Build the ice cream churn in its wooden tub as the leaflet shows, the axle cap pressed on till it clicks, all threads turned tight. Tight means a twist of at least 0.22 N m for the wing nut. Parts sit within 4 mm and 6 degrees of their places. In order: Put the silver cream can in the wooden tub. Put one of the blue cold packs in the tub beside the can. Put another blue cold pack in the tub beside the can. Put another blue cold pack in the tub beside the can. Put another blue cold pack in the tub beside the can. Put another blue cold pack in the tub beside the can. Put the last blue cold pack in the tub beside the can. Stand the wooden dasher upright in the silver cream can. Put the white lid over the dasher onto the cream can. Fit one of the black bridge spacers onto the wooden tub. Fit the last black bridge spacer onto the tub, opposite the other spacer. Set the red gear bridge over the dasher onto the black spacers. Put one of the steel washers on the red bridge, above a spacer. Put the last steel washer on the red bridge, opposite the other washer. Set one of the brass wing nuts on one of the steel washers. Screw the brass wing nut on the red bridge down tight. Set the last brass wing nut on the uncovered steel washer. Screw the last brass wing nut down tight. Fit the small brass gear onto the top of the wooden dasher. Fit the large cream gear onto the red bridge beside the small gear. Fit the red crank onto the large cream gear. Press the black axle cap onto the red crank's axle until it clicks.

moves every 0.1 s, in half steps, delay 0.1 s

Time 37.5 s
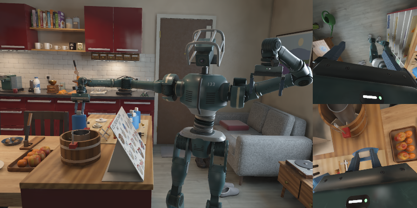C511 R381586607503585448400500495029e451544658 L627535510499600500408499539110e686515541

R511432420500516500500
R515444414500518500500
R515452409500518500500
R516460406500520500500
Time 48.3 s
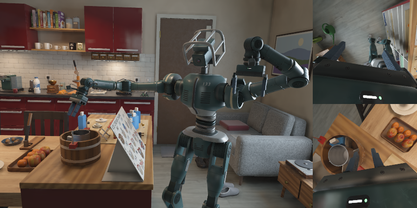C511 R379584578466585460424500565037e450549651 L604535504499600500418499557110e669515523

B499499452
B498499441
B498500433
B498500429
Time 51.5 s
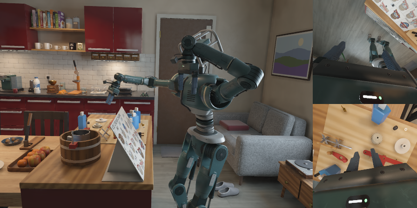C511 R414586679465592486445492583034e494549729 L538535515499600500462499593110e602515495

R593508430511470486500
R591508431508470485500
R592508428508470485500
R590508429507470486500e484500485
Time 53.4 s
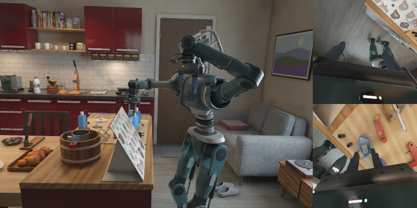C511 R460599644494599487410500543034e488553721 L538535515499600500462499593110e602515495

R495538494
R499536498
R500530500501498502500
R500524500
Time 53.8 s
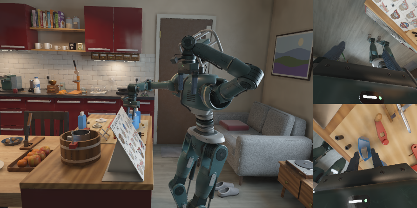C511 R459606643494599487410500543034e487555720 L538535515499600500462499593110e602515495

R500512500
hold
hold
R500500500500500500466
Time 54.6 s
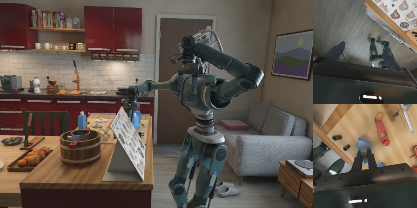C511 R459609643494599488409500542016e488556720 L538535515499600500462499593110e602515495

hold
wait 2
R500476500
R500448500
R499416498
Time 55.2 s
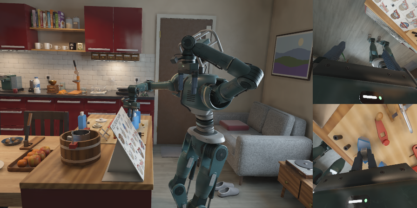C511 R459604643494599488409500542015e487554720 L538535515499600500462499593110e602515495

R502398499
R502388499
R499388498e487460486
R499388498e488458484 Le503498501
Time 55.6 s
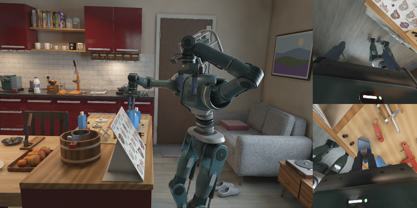C511 R460584643494599488409500542015e486549719 L538535515499600500462499593110e602515495

R499388498e485458478
R500390500e487456477
R500388500e492440479
R499390498e500424482
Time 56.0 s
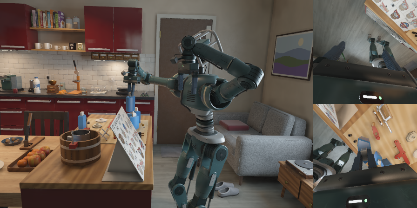C511 R459559643494599488409500542015e483540715 L538535515499600500462499593110e602515495

R499390498e508418483
R500390500e514418482
R500392500e517418481
R500402500e522424481
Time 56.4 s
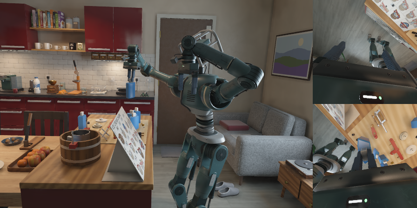C511 R459536643494599488409500542015e484523710 L538535515499600500462499593110e602515495

R500416500e522434481
R500442500e517454485
R499466498498502501500e512472492
R500484500
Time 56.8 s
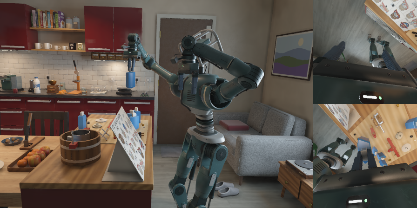C511 R460520643494599487409500542015e489507706 L538535515499600500462499593110e602515495

hold
R500498500
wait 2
B500500502
B500500505
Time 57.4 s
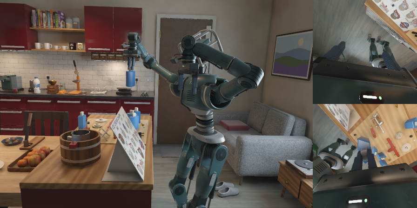C511 R459519643494599487410500543015e489507706 L538535515499600500462499593110e602515495

B500500508
B500500511
B500500514
B500500515
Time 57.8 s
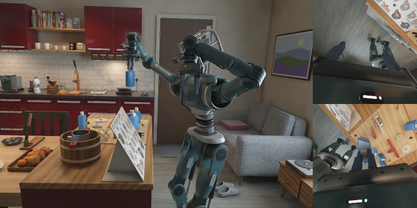C511 R459519640494599487408500540015e486507703 L541535514499600500459499591110e606515496

B500500516
B500500516
B500500515
B500500512
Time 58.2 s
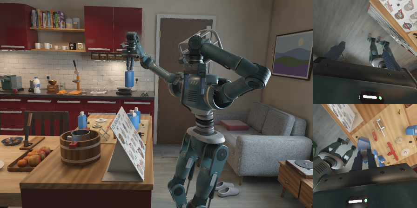C511 R458519634495599487407500536015e483507699 L546535512499600500456499590110e611515497

B500500510
B500500508
hold
B500500501
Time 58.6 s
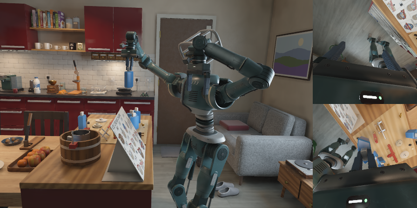C511 R458519630495599487406500533015e481507696 L550535511499600500453499588110e615515498

B500500501
hold
B500500502
B500500502
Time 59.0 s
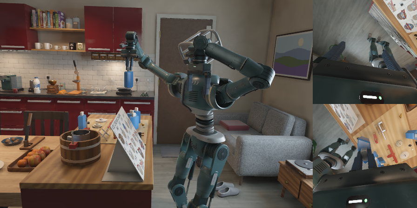C511 R458519630496599487406500533015e480507696 L550535511499600500452499588110e616515498

B500500503
B500500503
B500500504
B500500505
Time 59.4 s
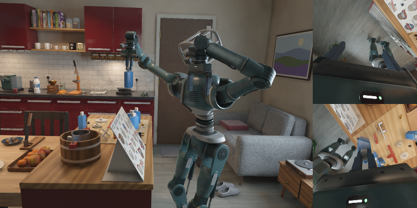C511 R458519629496599487405500532015e480507695 L551535511499600500452499588110e617515499

B500500505
B500500505
B500500506
B500500507
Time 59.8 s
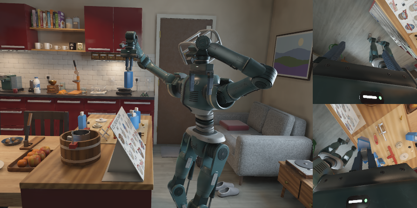C511 R458519627496599486405500531015e479507693 L552535510499600500450499587110e618515499

B500500507
B500500507
B500500508
B500500508
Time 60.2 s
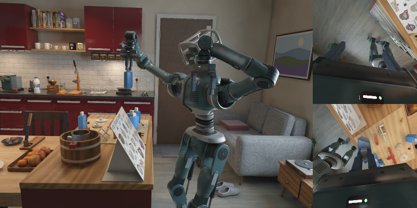C511 R458519625496599486404500529015e477507691 L555535510499600500449499586110e621515500

B500500508
B500500508
B500500509
B500500509
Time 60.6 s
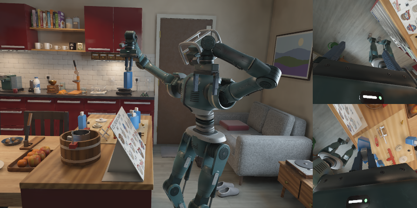C511 R458519621496599486403500526015e475507688 L558535509499600500446499584110e625515501

B500500509
B500500508
B500500509
B500500509
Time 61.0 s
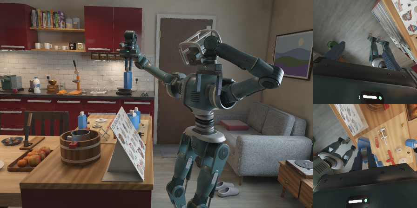C511 R458519618497599486403500524015e474507686 L561535508499600500444499583110e627515502

B500500509
B500500509
B500500509
B500500508
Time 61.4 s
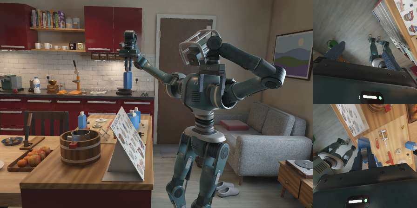C511 R458519615497599486402500521015e472507683 L564535508499600500442499581110e631515504

B500500508
B500500508
B500500508
B500500507
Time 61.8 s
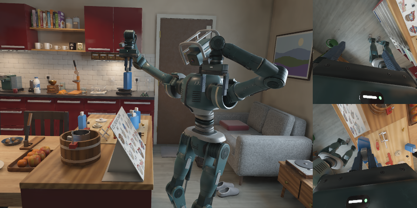C511 R459519612498599486402500518015e471507680 L567535508499600500440499580110e634515505

B500500507
B500500506
B500500506
B500500506
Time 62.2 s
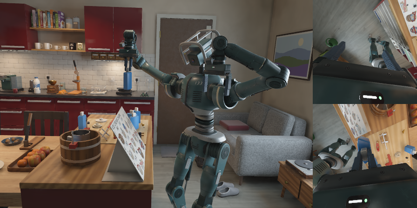C511 R459519609498599486401500516015e470507678 L569535507499600500438499579110e636515506

B500500505
B500500505
B500500504
B500500504
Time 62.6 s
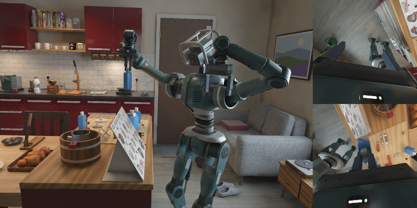C511 R459519607498599486401500515015e469507676 L571535507499600500437499578110e638515507

B500500503
B500500503
hold
hold
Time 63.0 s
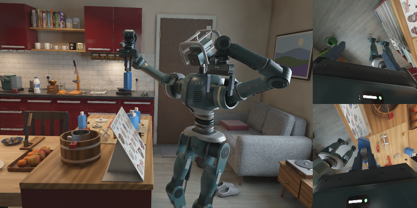C511 R459519606498599486401500514015e468507675 L572535507499600500436499577110e639515508

B500500501
hold
B500500502
B500500504
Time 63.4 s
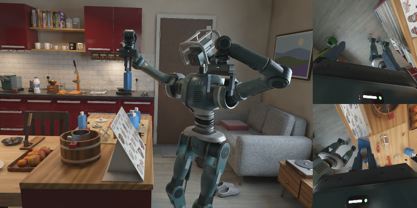C511 R459519606498599486401500513015e468507674 L573535507499600500436499577110e640515508

B500500507
B500500509
B500500510
B500500512
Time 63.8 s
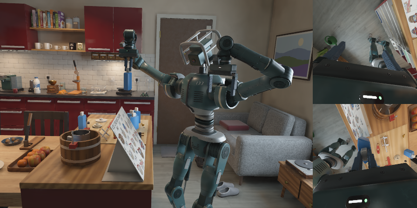C511 R460519602499599486401500511015e467507671 L576535507499600500434499575110e643515509

B500500514
B500500515
B500500516
B500500517
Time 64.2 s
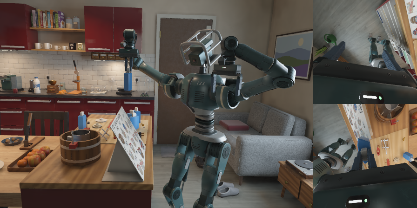C511 R461519598499599486400500507015e465507668 L580535507499600500431499572110e646515511

B500500517
B500500517
B500500516
B500500515
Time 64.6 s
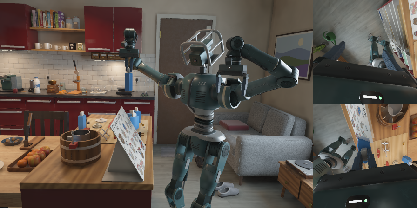C511 R462519591500599486400500502015e463507662 L586535507499600500427499569110e652515515

B500500514
B500500513
B500500512
B500500510
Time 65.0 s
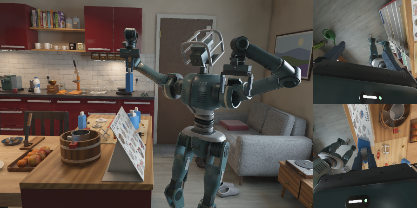C511 R464519587501599486400500498015e462507656 L591535507499600500425499566110e657515518

B500500508
B500500505
B500500503
B500500504
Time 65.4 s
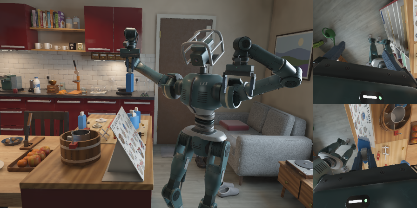C511 R465519584501599486400500495015e461507653 L594535507499600500423499564110e659515520

B500500515
B500500532
R502498499501500502500 B500500548
B500500558
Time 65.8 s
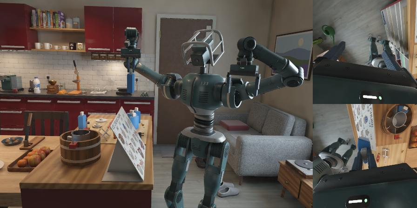C511 R467519577502599486401500489015e460507648 L601535509499600500419499559110e664515524

B500500560
B500500555
B500500544
B500500528
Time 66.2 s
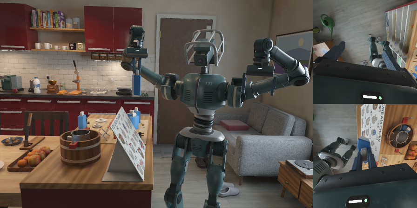C511 R477519558503599487404499472015e458507626 L621535514499600500410499544110e680515540

hold
hold
hold
hold
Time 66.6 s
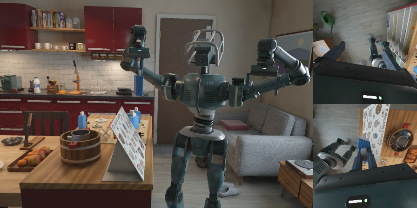C511 R479519554504599487405500469015e458507620 L624535515499600500409499541110e685515545

hold
hold
hold
R480506496500510500500e500498504
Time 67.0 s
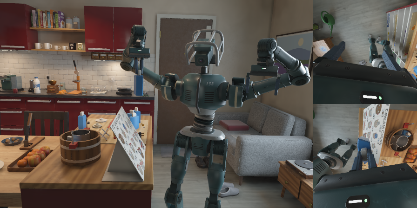C511 R479519554504599487405500469015e458507620 L625535515499600500409499541110e684515545

R457516489502524499500e500494513
R435524484502536499500e502488519
R418530481503544501500e506484517
R411532480503548501500e504494505
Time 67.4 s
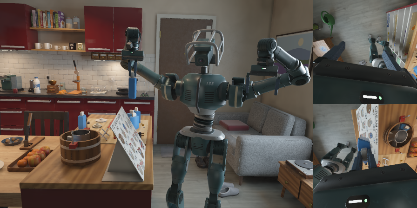C511 R466524551501599488400500493015e458505623 L624535515499600500409499541110e684515545

R410532478503548501500e500504491
R412534477501548502500
R412534477500550500500
R410536478500550500500
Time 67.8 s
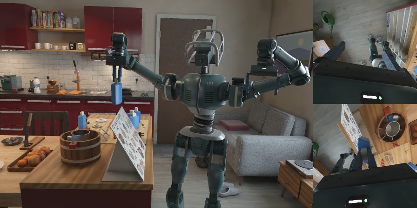C511 R447532546497599489405500530015e458507620 L624535515499600500409499541110e684515545

R412540477499548503500
R414546476499548503500
R416550477499546503500
R419556478499544503500
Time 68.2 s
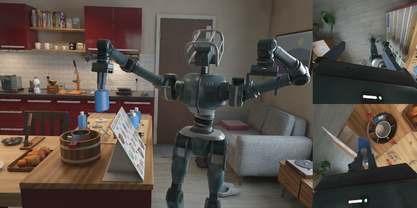C511 R430540542493599491419500559015e457510615 L625535515499600500409499541110e684515545

R424562480499542503500
R437572483496536502500
R447578485496530502500
R464574490498520501500
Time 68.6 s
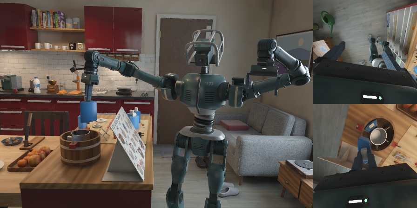C511 R413557538489599492442500581015e457518605 L624535515499600500409499541110e684515545

R481564493500512500500
R492544497
R497526499
R502512499
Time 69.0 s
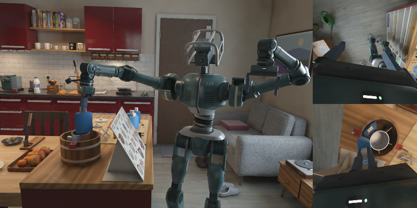C511 R410568537489599493446500584015e456523604 L624535515499600500409499541110e684515545

R503502501
hold
hold
R500498500
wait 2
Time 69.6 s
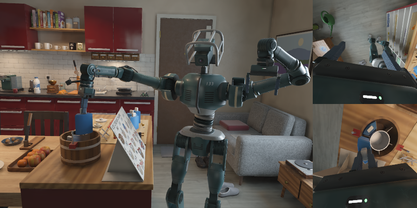C511 R410569537489599493446500584015e456523604 L625535515499600500409499541110e684515545

hold
R502518499
R502540499501502502500
R500554500
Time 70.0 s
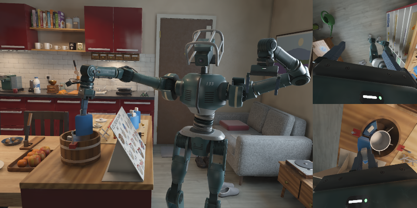C511 R411572537489599493446500584015e455524605 L625535515499600500409499541110e684515545

R499556498
R499550498
R500538500
R501524502
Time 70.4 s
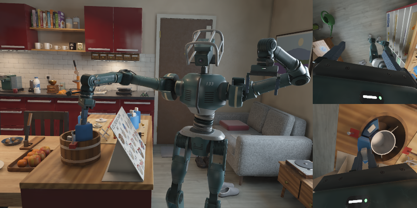C511 R410583536488599493447499585015e454529606 L624535515499600500409499541110e684515545

R503518501
R502518499
R500522500
R500534500
